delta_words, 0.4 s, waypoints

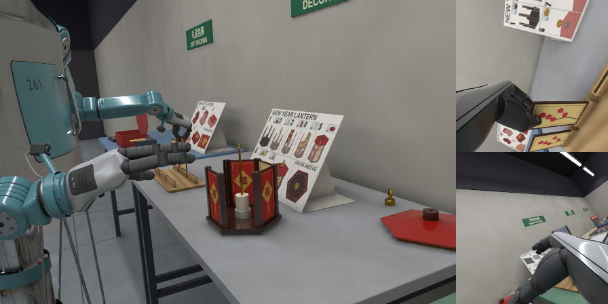R -105 120 546, 76 13 64, 62 -43 -66, 96, tips 15 -12 123, 21 106 124, 4 106 125. L -202 218 1456, -17 80 57, -91 10 -41, 1, tips 15 -38 124, 21 -54 126, 4 -55 126. Base. Camera 385, -1 19 98, 100 7 0

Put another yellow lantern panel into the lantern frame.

R right 0 L right 70 up 64 near 101 tipaway 1 cw 8 tipright 1 close 1t500497499i500501499m500501499 B500500500
